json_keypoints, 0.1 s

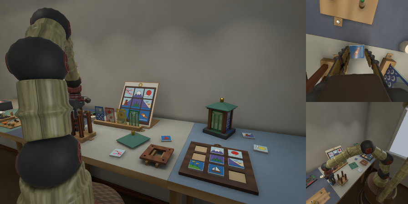R 519 359 844, 1 1 -100, 99 10 1, 51. Base. Camera -219 -323 1210, 93 27 -24, 27 -96 -2
{"arm": {"points": [517.7, 358.4, 964.1, 483.4, 355.6, 843.8, 554.0, 362.8, 844.4]}, "base": [0.0, 0.0, 0.000]}

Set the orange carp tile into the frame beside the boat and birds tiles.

{"arm": {"points": [516.7, 357.4, 982.9, 488.7, 357.1, 862.1, 550.6, 361.7, 863.7]}}
